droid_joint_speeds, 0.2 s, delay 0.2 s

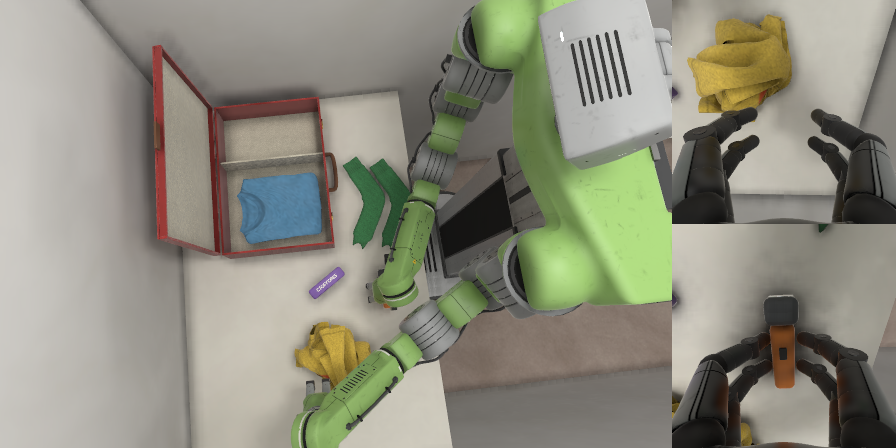R joints -65 -11 57 54 137 124 22, 261 187 19, 0 1 -100, -100 0 0, 28, tips 18 -22 147, 18 22 147, -18 22 147, -18 -22 147. L joints 32 -4 76 41 119 149 -3, 469 438 159, 0 0 -100, 1 100 0, 59, tips 18 37 146, 18 -38 146, -18 -38 146, -18 38 146. Torso joints 739. Base. Camera 401 219 1257, -2 -19 -98, -99 12 -1

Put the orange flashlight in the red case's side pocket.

[0.00, 0.00, 0.00, 0.00, 0.00, 0.00, 0.00, 0.95, 0.000, 0.048, -0.022, 0.000, -0.077, -0.035, 0.000, -0.077, -0.035, 0.000, 0.075, -0.035, 0.00, 0.00, 0.00, 0.00, 0.00, 0.00, 0.00, 0.53, 0.000, 0.000, 0.000, 0.000, 0.000, 0.000, 0.000, 0.000, 0.000, 0.000, 0.000, 0.000, 0.000, 0.000, 0.000, 0.00]
